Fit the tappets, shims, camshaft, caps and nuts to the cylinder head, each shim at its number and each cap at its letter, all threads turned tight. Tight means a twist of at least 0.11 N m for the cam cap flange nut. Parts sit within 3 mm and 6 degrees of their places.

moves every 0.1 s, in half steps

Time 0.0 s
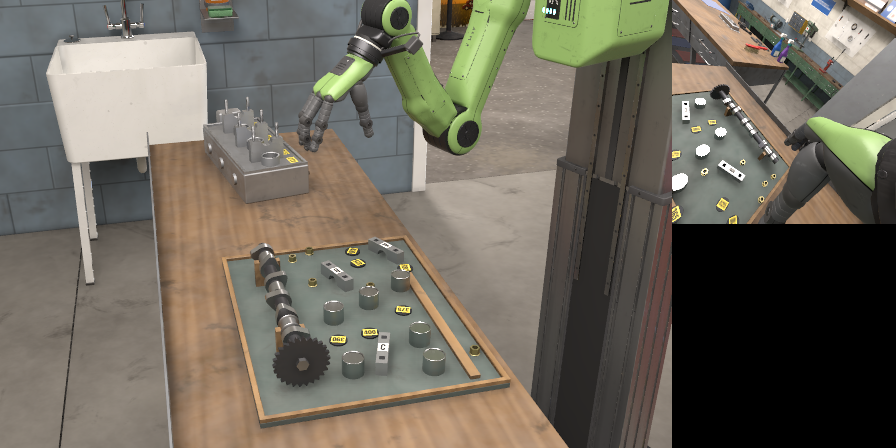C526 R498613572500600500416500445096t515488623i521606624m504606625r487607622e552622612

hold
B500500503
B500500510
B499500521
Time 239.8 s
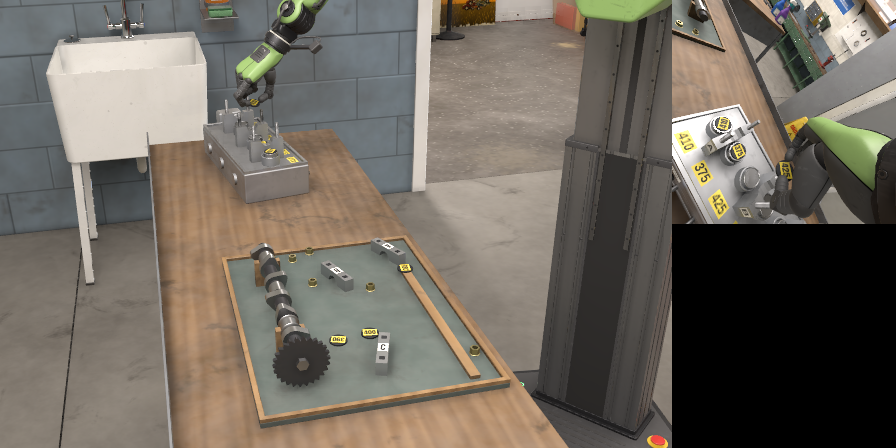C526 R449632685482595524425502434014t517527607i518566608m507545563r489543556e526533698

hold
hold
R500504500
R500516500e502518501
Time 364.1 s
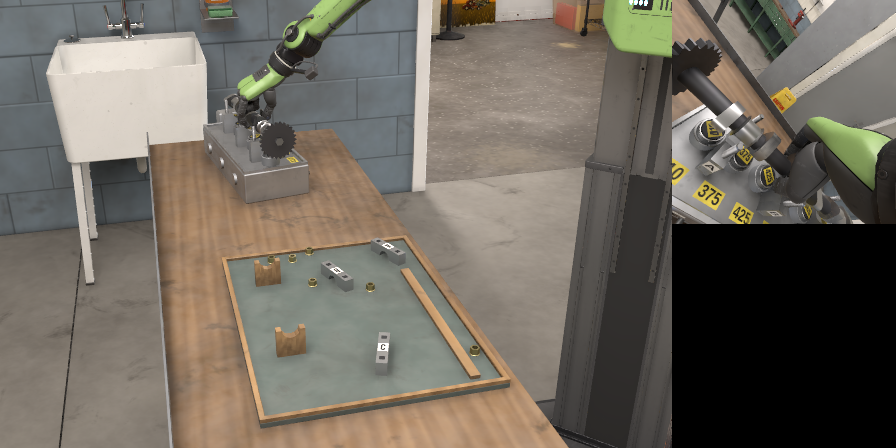C526 R450641685489595528406499466010t515530624i516566625m506545563r490543556e534551666

R503490500
hold
hold
hold
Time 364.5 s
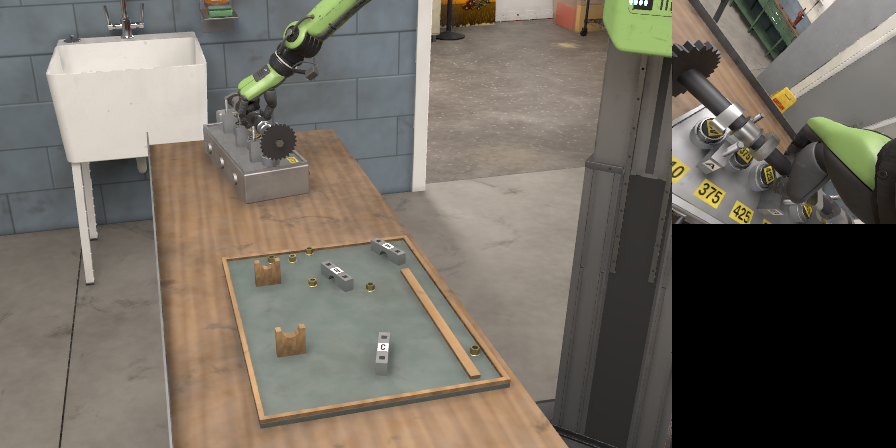C526 R450642685489595528406499466010t515530624i516566625m506545563r490543556e534551666

hold
Re497508497
R500490497e492506491
R500492497e492508491
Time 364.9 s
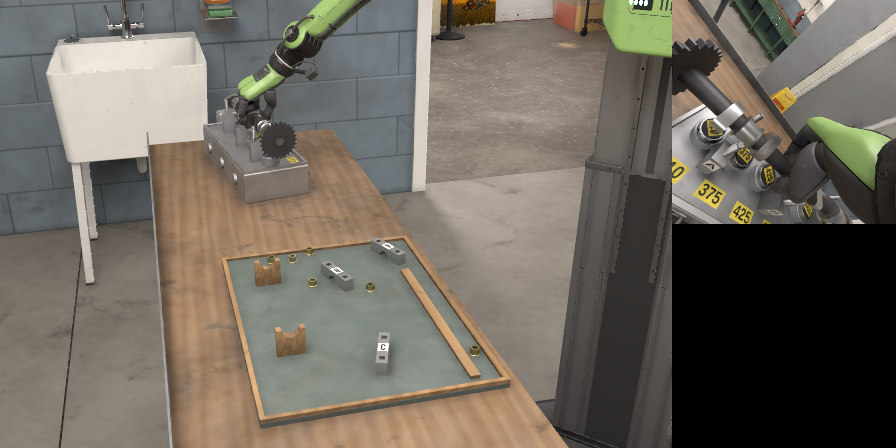C526 R450642685489595528406499466010t515530624i516566625m506545563r490543556e534551666

R503494497e497512497
R503496497t504533485e495508493
R503496497e494510492
R501496498e494512492
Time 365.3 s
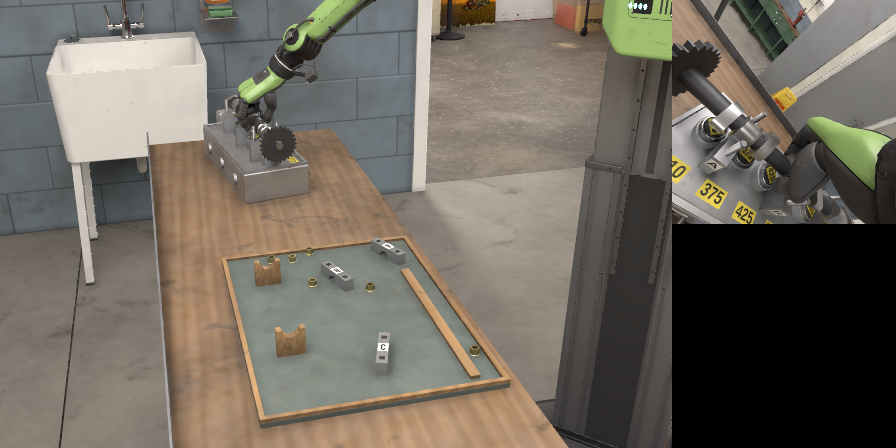C526 R450643685489595528406499466010t516530624i516565625m506545563r490543556e534552666

R501496498e494512492
R503498497e495512493
R503498497e495512493
R503498497e495514493
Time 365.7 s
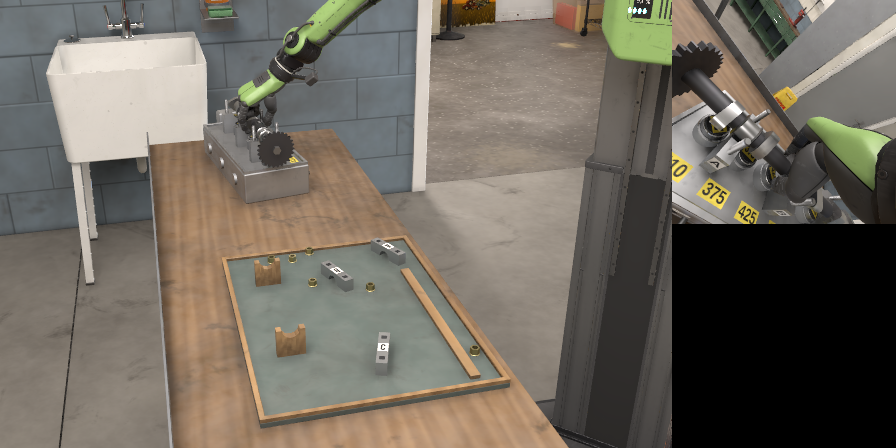C526 R450645685489595528406499466010t517530624i516565624m506545563r490543556e534554666

R501498498e494514492
R501498498e494512492
R501496498e494510492
R503496497e495508493
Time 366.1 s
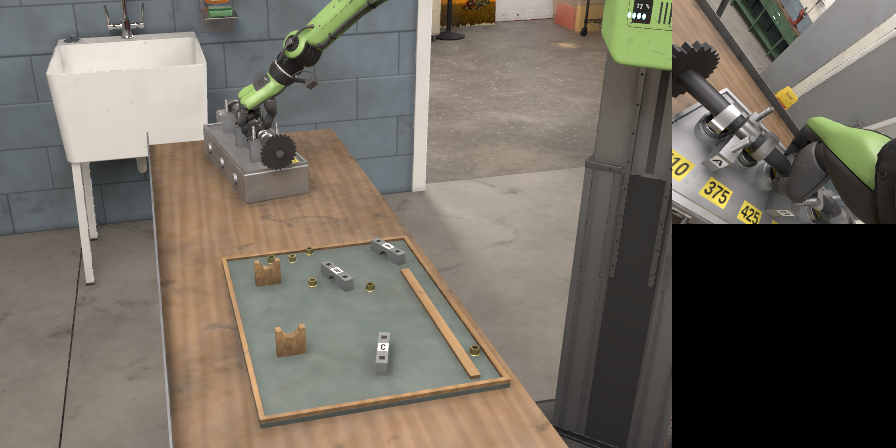C526 R450647685489595528406499466010t516530624i516565624m506545563r490543556e534556666

Re498510499
hold
hold
hold
R503502500t502520493i502486496
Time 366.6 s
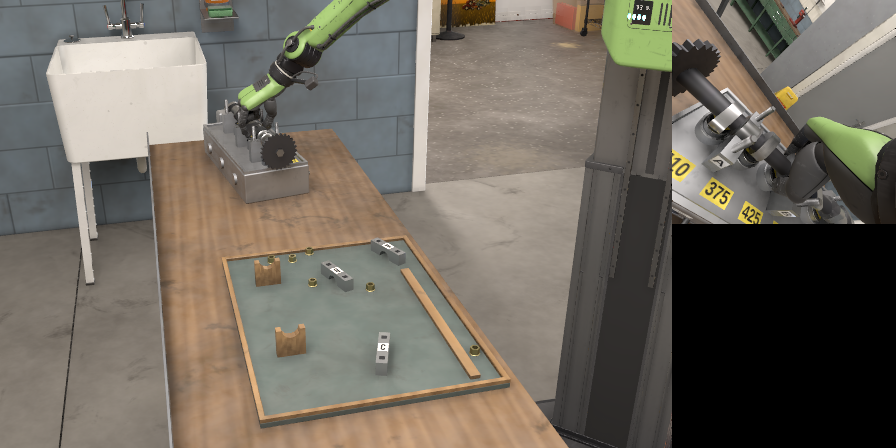C526 R450647685489595528406499466010t515531624i516565624m506545563r490543556e534557666

Rt500502500i500498500
Rt500498500i500502500
Rt500497500i500502500
Rt500496500i500503500
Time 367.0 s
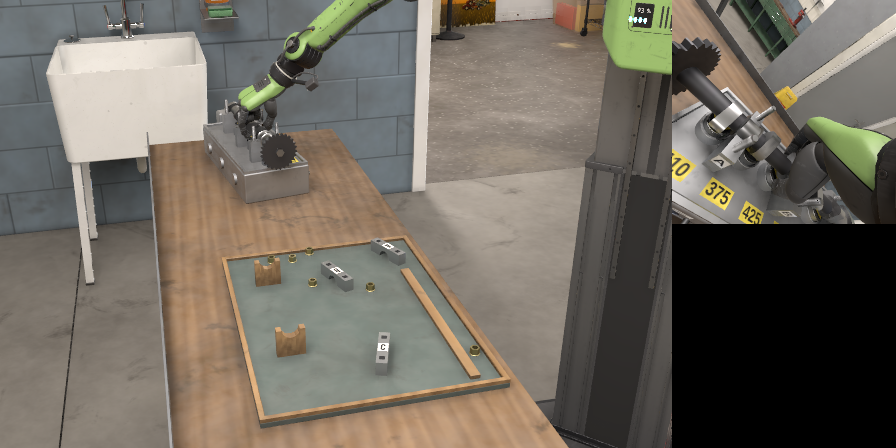C526 R450647685489595529406499466013t515528624i516568625m506545563r490543556e534558666

Rt500490500i500507500m500500502r500499502
Rt500483500i499516500m500498505r500499505
Ri499513500m500500506r500499505
Rt500491500i500507500m500500506r500499505
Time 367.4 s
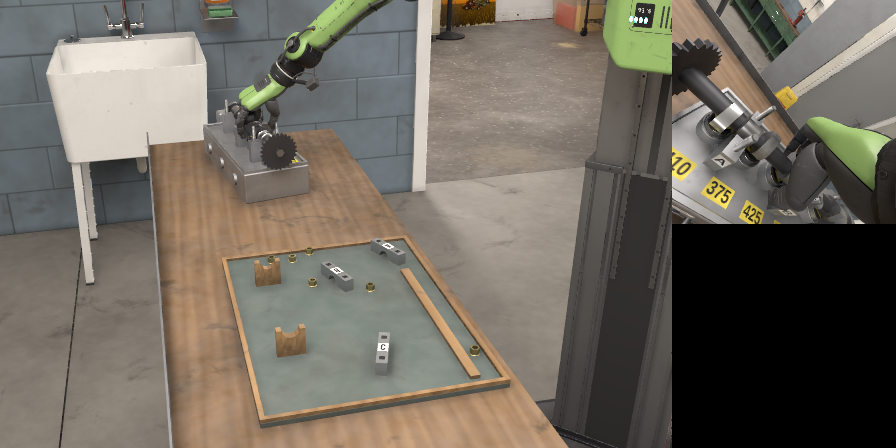C526 R450647685489595528406499466034t515514624i515581625m506544567r490542560e534558666

Rm500500506r500499505
Ri500500501m500500503r500498504
Rm500500503r500499503
Rm500500504
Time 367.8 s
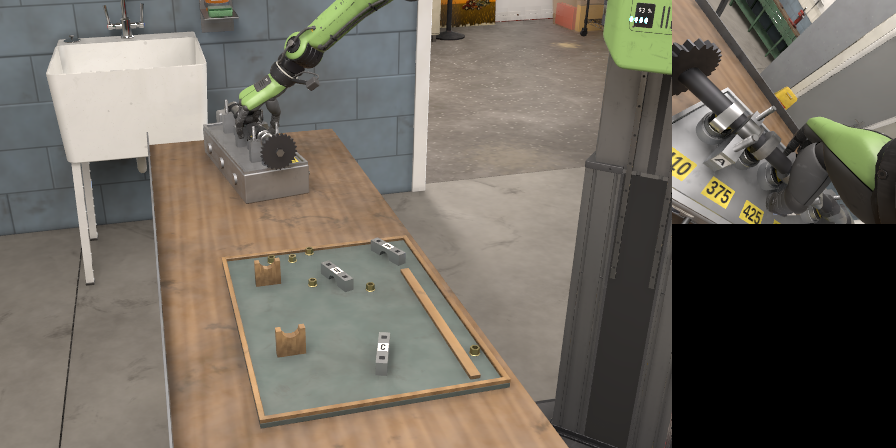C526 R450647685489595528406499466038t515511624i515583626m506544571r490540565e534558666

Rm500499505
Rm499500505
R500502500m499500505
hold
R500500500
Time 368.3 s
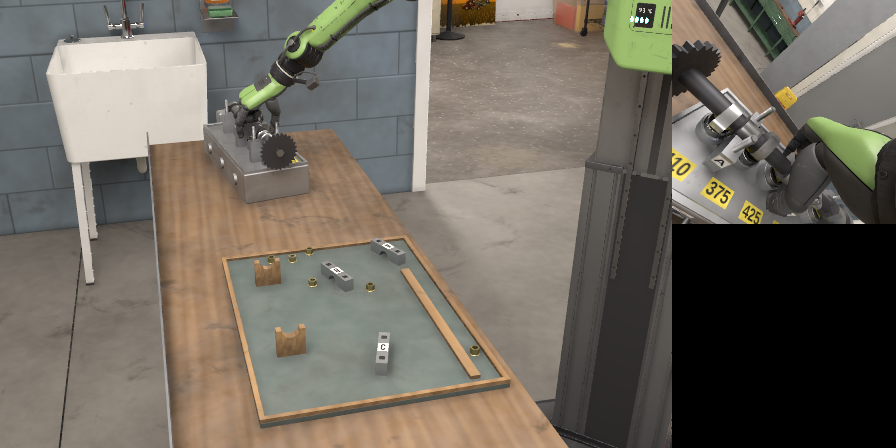C526 R450647685488595528406499466037t515511624i515583626m506543574r490540566e534558666

R500488500m500501504e500484500
R500472500e500468500
R500454500m501501499e497456497
R503442500m501500497e495448496
